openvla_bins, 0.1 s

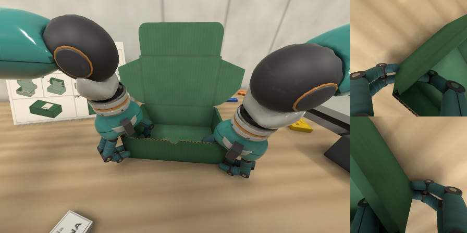R 115 118 304, -5 68 73, 81 46 -37, 3, tips 0 -10 127, 12 13 128, -12 8 132. L -109 81 316, 0 69 73, 73 -50 47, 26, tips 0 19 126, 12 -24 131, -12 -24 131. Base. Head 0 33. Camera 269, 0 -84 -54

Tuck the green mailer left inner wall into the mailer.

128 128 128 128 128 128 0 128 128 128 128 128 128 128 128 128 128 129 128 130 128 128 17 128 128 128 128 128 128 128 128 128 128 128 128 128 128
